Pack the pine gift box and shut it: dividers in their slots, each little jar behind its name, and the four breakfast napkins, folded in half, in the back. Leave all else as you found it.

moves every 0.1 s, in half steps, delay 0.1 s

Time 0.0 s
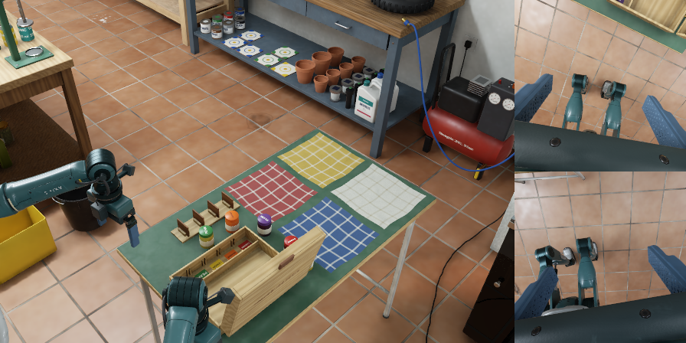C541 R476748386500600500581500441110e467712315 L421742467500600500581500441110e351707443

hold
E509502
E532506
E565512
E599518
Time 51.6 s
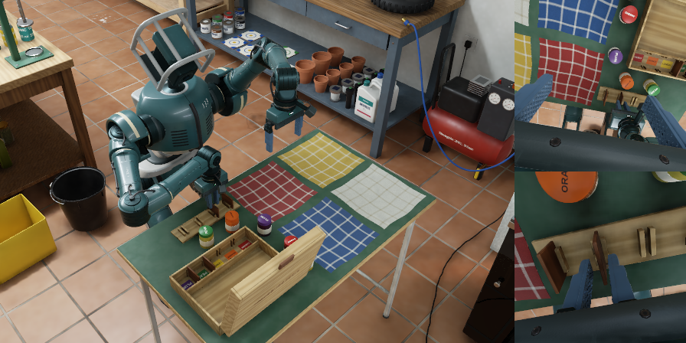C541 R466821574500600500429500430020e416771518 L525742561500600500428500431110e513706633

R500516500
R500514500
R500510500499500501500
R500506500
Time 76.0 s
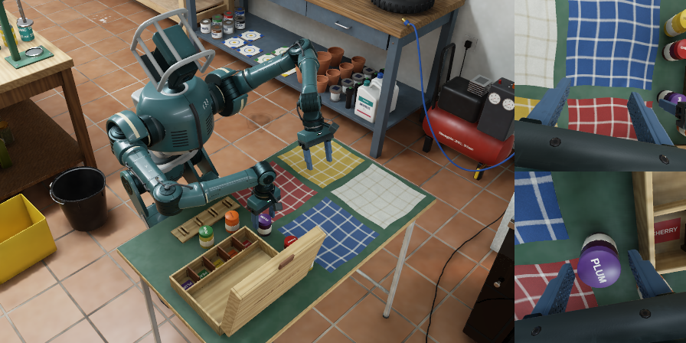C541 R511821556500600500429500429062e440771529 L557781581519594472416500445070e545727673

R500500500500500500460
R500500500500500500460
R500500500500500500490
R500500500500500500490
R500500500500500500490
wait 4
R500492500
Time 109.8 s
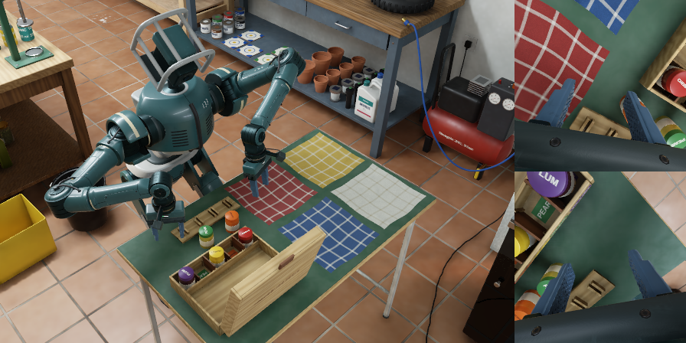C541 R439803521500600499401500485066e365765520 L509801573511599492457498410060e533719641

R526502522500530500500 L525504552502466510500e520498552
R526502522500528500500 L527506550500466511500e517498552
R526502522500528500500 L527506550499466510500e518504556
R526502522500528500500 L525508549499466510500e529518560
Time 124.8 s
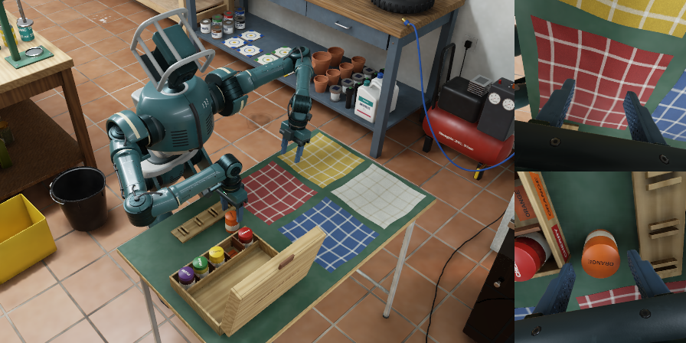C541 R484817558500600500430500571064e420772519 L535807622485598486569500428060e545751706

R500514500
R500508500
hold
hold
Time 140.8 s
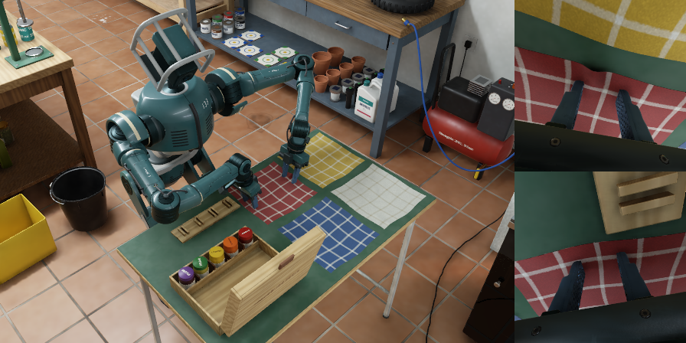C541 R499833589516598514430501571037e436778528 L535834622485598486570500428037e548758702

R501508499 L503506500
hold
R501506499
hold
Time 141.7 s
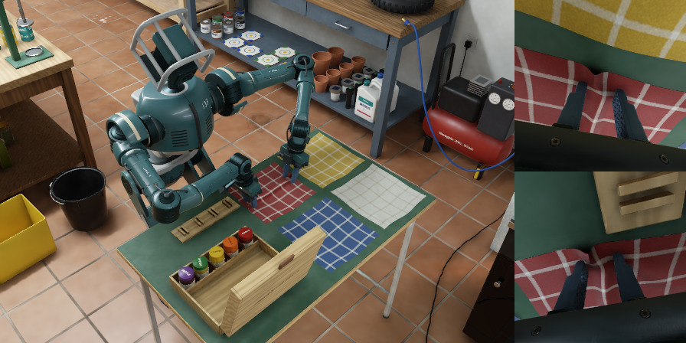C541 R499833589516598514430501571032e437778528 L535834622485598486570500428033e548758702

R501508499
hold
R500506497
R500506497500500500495 L501508499500500500495
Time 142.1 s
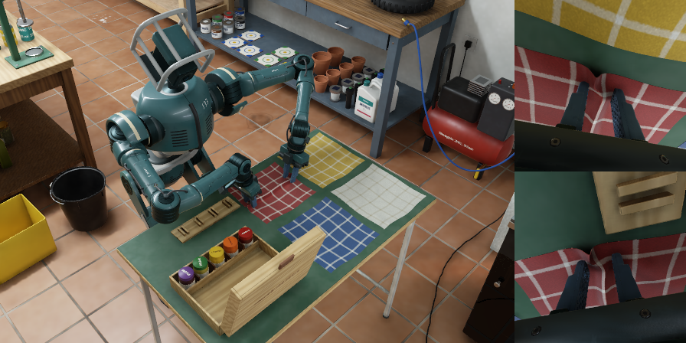C541 R499833589516598514429501571029e436778528 L535834622485598486570500428028e548758702

hold
L501506501
hold
R500508500499500501495 L503506500500500500495
hold
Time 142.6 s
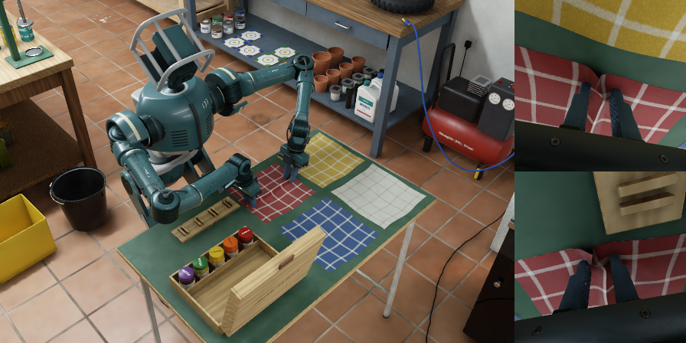C541 R499833589516598514429501571025e436778528 L535834622485598486570500428024e548758702

R501506499
hold
R501506499500500500495 L500506500500500500496
hold
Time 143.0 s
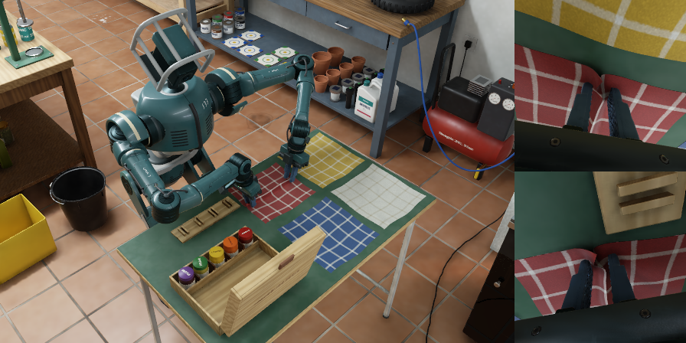C541 R499833589516598514429501571021e437778529 L535834622485598486570500428020e548758702

hold
hold
R500506500500502500495 L501508501500500500494
hold
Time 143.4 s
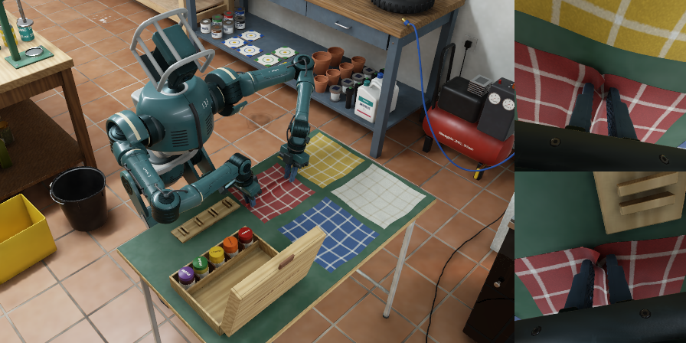C541 R499833589516598514429501571013e437778528 L535834622485598485570500428013e548758702

R500508497 L501506501
hold
R500506497499500501494 L501506501500500500494
R500506497499500501494 L501508501500500500494
hold
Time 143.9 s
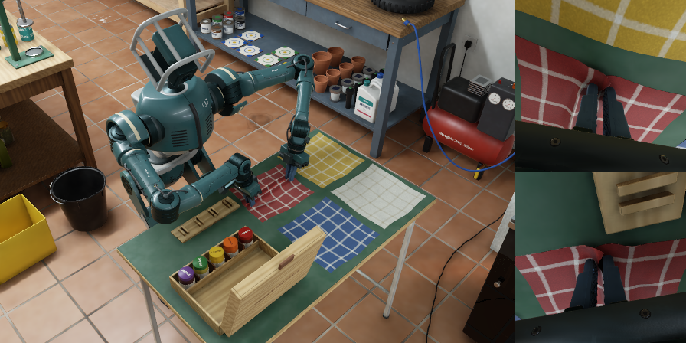C541 R499833589516598514430502571006e436778528 L535834622485598485570500428005e548759702

hold
R499508499 L500506503
R499508499500500500490
hold
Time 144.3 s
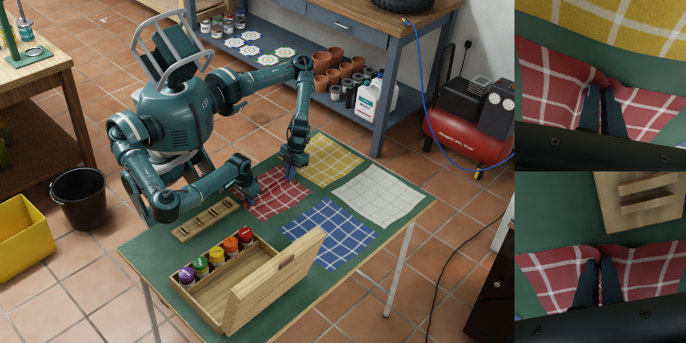C541 R499833589516598514430502571004e436778528 L535834622485598484570499428005e548759703

R499506499
L501508501
hold
R499508499
L501506501
hold
hold
R499506499
hold
L501508501
R499508499
L501506501
hold
R499506499
hold
hold
R499508499
L501508501
hold
R499506499 L501506501
hold
R499508499
hold
R499506499
L501508501
hold
R499508499
L501506501
hold
hold
R499506499
hold
L501508501
hold
R499508499 L501506501
hold
hold
hold
R499506499
L501508501
hold
R499508499 L501506501
hold
hold
hold
R499506499
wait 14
L500500500500500500500
hold
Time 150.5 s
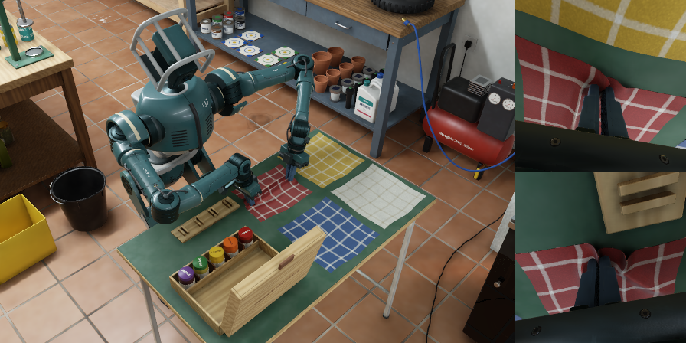C541 R499833589517598514430502571002e436778528 L535834622485598485570500428005e548759703

L501502499500500500495
hold
L500502500500500500511
hold
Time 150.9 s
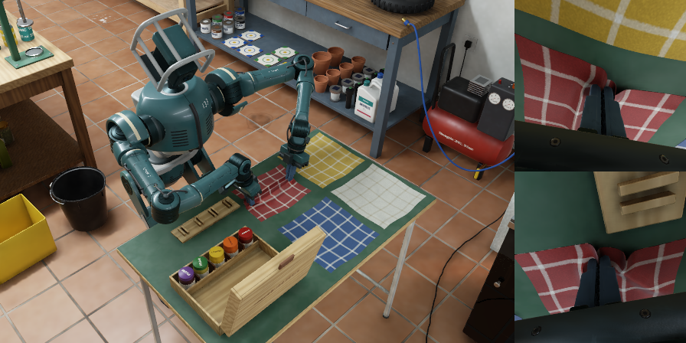C541 R499833589516598514430502571002e436778528 L535834622485598484570500429002e548759703

hold
hold
L500500500500500500494
L500500500500500500494
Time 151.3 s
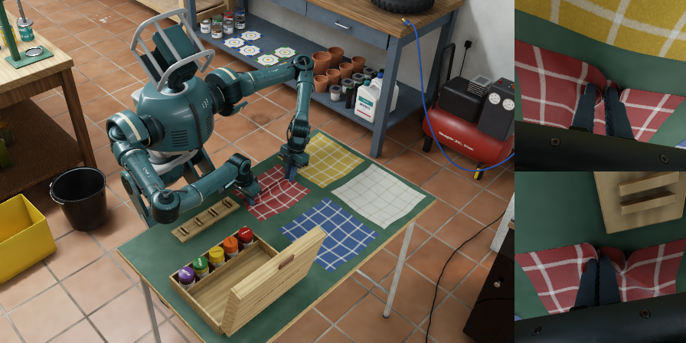C541 R499833589516598514430502571002e436778528 L535834622485598484570499429013e548759703

hold
L500502500500500500495
hold
L501502501
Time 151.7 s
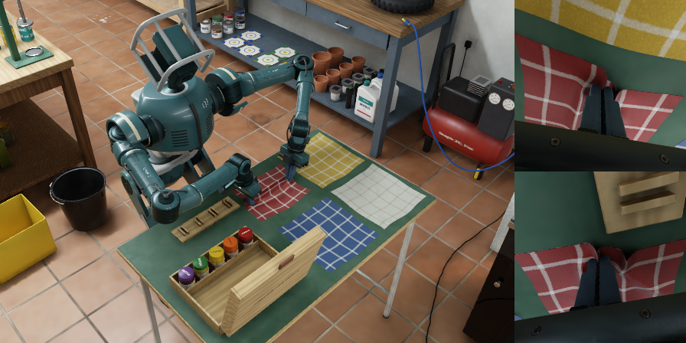C541 R499833589516598514430502571002e436778528 L535834622485598484570499429002e548759703

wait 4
R499504499
R499498499 L501500501503502500500
R499490499 L500490503
R500478500 L501480501
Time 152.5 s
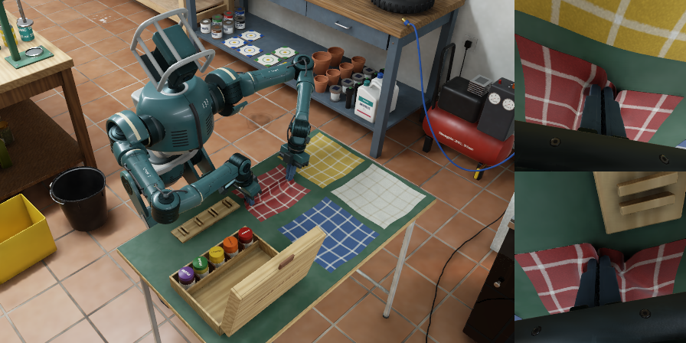C541 R499832589516598514430502571002e436778528 L535834622484598485570500428002e548759703

R500468500 L500468500
R500460500 L500460500
R500456500 L500456500
R500452500 L500452500
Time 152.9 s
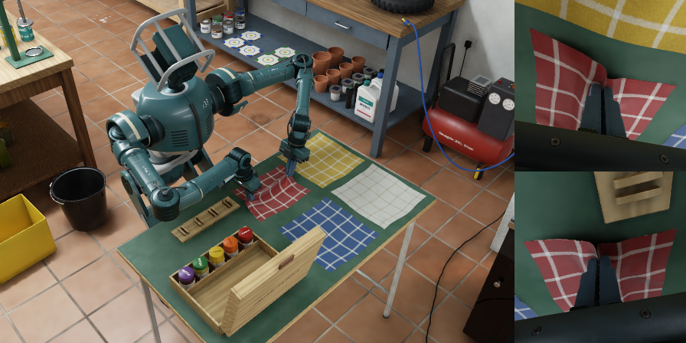C541 R499825589516598514430502571002e437775528 L535826622484598485570500428002e547758704

R501450499 L500450500
R500448500 L501450501
R500450500 L501452501
R500450500 L500450500
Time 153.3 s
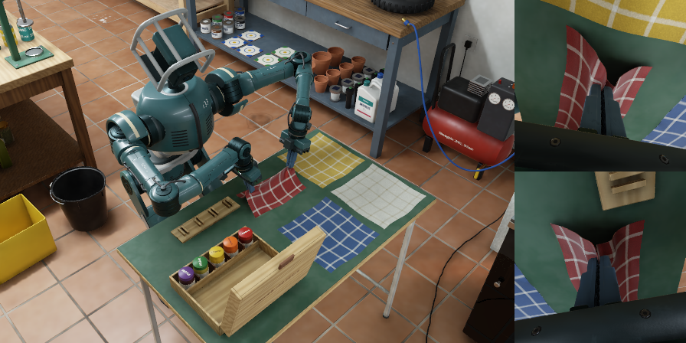C541 R499815589516598514430502571002e437770528 L535816622484598485569500428002e546756706

R501450499 L500450500501500499500
R501450499 L500452500
R500450500 L500452500e499482499
R500450500 L500450500e499482499
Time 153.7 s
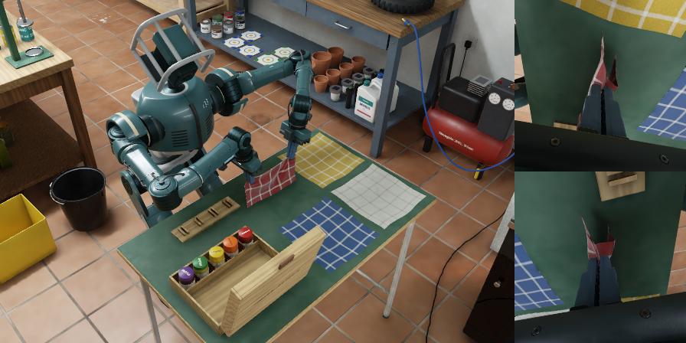C541 R499804589516598514430502571002e438764528 L535806622485598485570500428002e546755706

R500450500 L501450499e499482499
R501450499 L503452500
R500452500 L501454501
R500458500 L500458500
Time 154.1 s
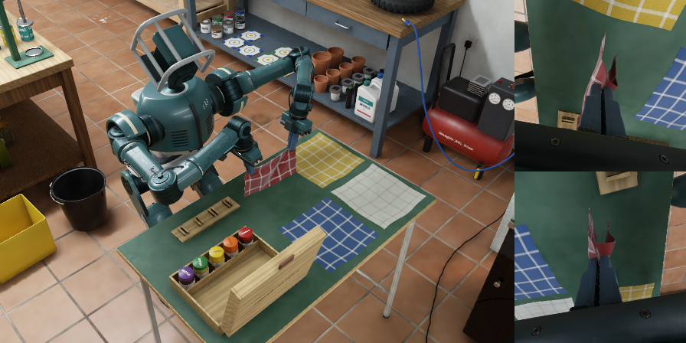C541 R499794589516598514430502571002e439759529 L535795622485598485569500428002e546751705

R500466500 L500466500
R501472499 L500472500
R500482500 L500482500
R500490500 L500490500
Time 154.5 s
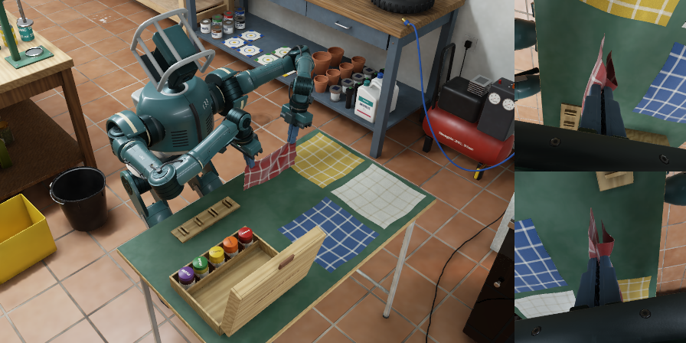C541 R499787589516598514430502571002e439755530 L535788622485598485569500428002e546749704

R500494500 L500496500
hold
hold
hold
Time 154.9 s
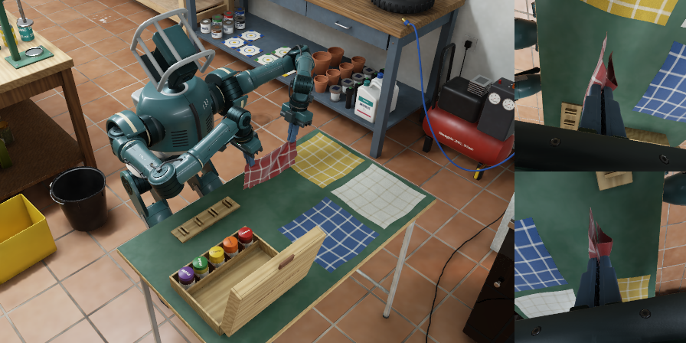C541 R499786589516598514430502571002e439754530 L535787622485598486569500428002e546748704

hold
hold
hold
hold
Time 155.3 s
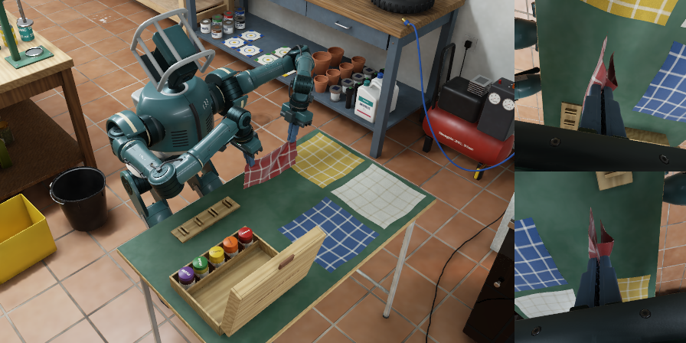C541 R499786589516598513430502571002e439754530 L535787622485598485569500428002e546748704

hold
hold
hold
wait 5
B503495500
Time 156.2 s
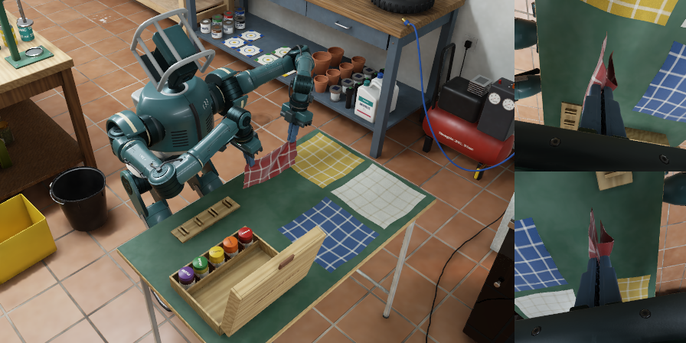C541 R499786589516598514430502571002e439754530 L535787622485598485569500428002e546748704

B507488500
B511480500
B513477499
B512479499
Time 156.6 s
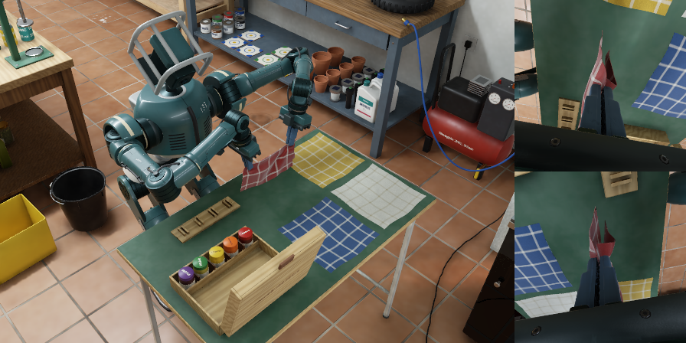C541 R497786583516598513430502571002e438754525 L533787616485598485569500428002e544748700

B508486500
hold
hold
hold
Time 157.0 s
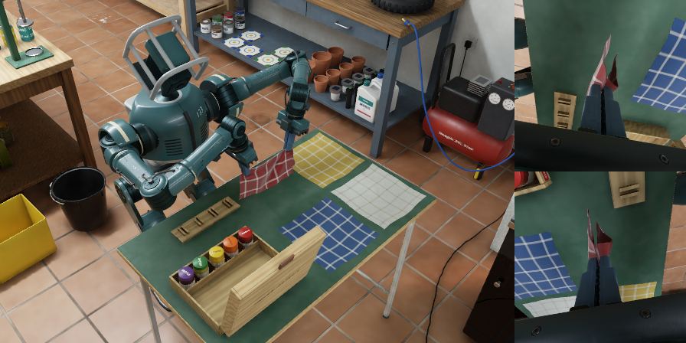C541 R495786577516598514430502571002e436754518 L531787610485598486569500428002e542748692

hold
hold
hold
hold
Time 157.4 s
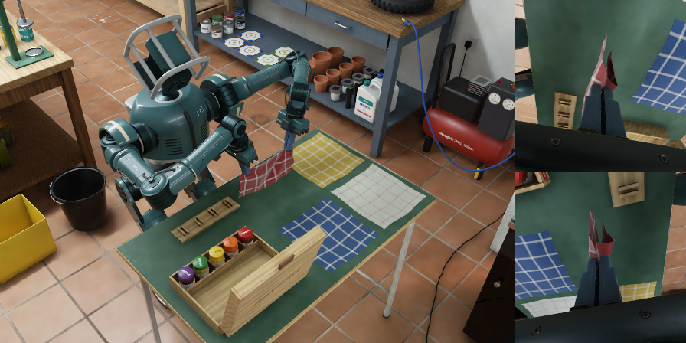C541 R496786578516598513430502571002e436754518 L531787611485598485569500428002e542748693

hold
hold
hold
hold
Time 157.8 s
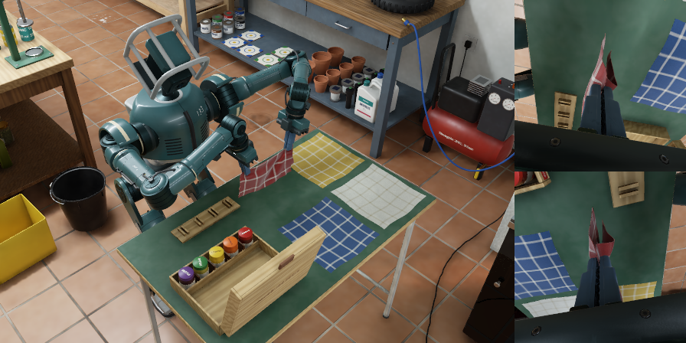C541 R496786578516598513430502571002e436754518 L531787610485598486569500428002e542748693

hold
hold
hold
hold
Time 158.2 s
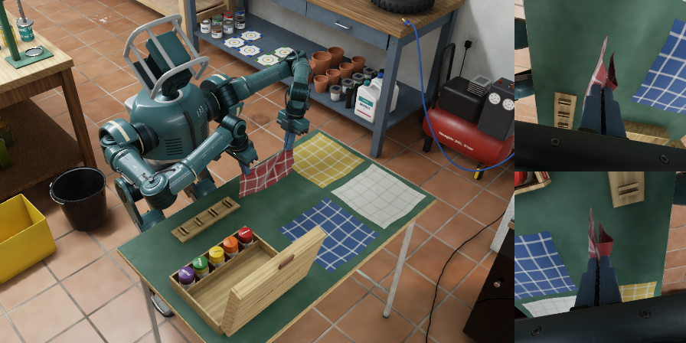C541 R496786578516598513430502571002e436754518 L531787610485598486569500428002e542748693

hold
hold
hold
hold
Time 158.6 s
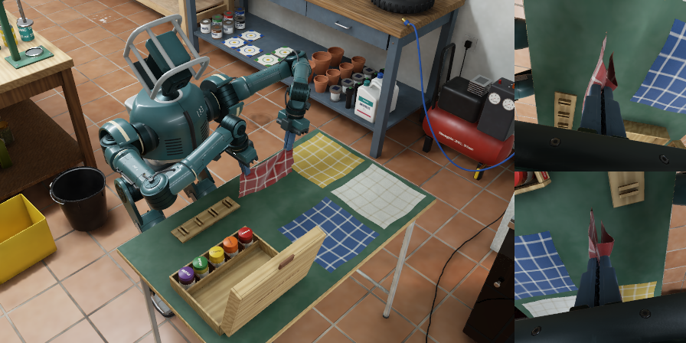C541 R496786578516598513430502571002e436754518 L531787610485598486569500428002e542748693

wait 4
R497500497 L497500497
R493500493 L493500493
R485500486 L487500488
R481500479 L482500481
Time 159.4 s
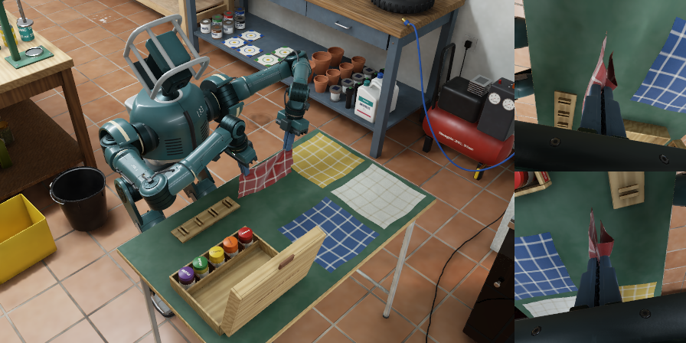C541 R495786577516598513430502571002e435754518 L530787609485598485569500428002e542748692

R474500472 L474500472
R469500468 L469500468
R467500466 L467500466
R465500464 L465500464
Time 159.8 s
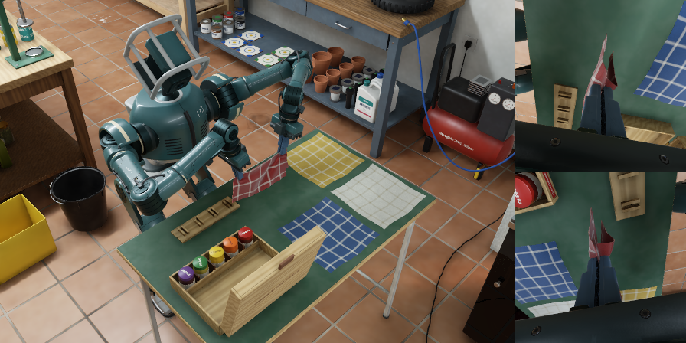C541 R489786571516598513430502571002e429755514 L525787604485598486569500428002e544745687

R466500463 L465500464
R466500463 L465500464e503474459
R465500464 L465500464e502472460
R464502463 L465500464
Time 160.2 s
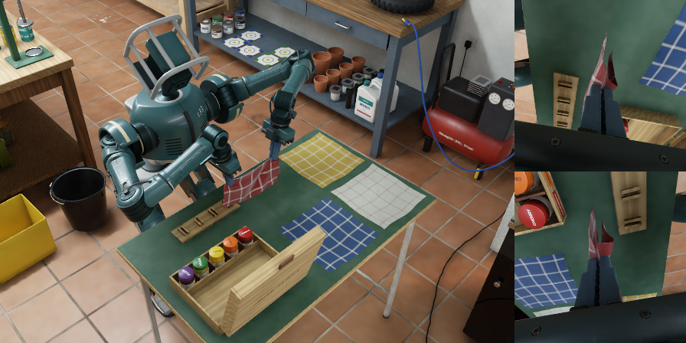C541 R482786563516598514430502571002e420757509 L517787596485598486569500428002e545740678

R465502464500500503500 L465500464
R466500463 L465500464
R466500463 L467500466
R465500464 L467500466
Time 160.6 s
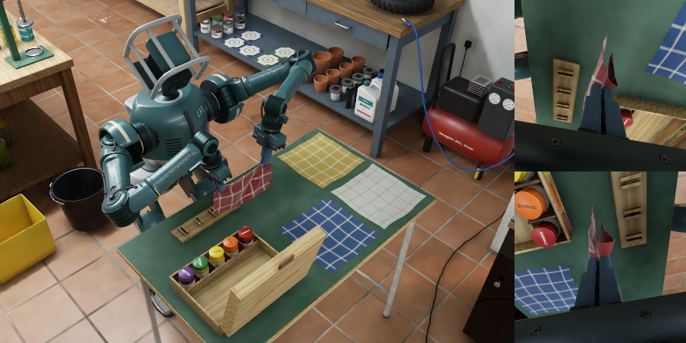C541 R475786556515598514430501571002e411758506 L510787589485598486569500428002e545735668

R465500464500500500500 L465500464
R465500464 L465498464e490478452
R465500461 L465500464e489478454
R465500461 L465500464
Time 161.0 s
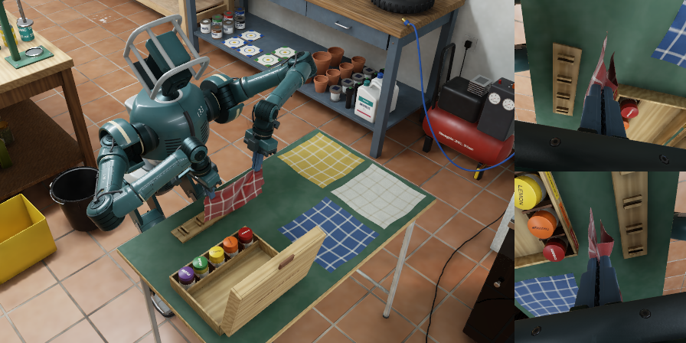C541 R468786548515598514430501571002e400760504 L503787581485598486569500428002e544732658

R465500464 L466500463
R465500464 L466500463
R466500463 L465500464
R466500463 L467500466
